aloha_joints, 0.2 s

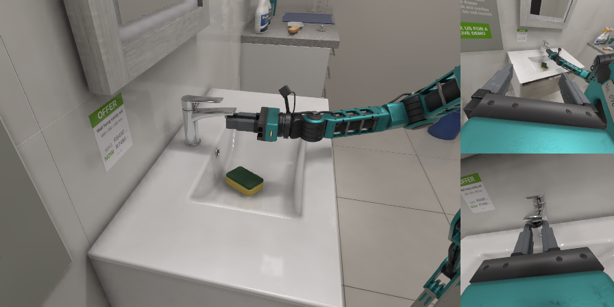R joints -31 33 33 103 -48 -24 -89, 366 -645 899, 74 -67 0, -67 -74 0, 22. L joints 48 26 -2 141 -88 86 12, 312 64 1191, 26 -93 -26, -96 -28 1, 94. Torso joints 169. Camera 729 -57 1275, -43 -70 -57, -85 52 0
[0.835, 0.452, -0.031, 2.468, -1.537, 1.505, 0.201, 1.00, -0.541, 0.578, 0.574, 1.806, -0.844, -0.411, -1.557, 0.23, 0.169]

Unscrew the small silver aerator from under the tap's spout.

[0.834, 0.452, -0.029, 2.468, -1.536, 1.505, 0.200, 1.00, -0.464, 0.565, 0.502, 1.831, -0.829, -0.622, -1.635, 0.00, 0.169]
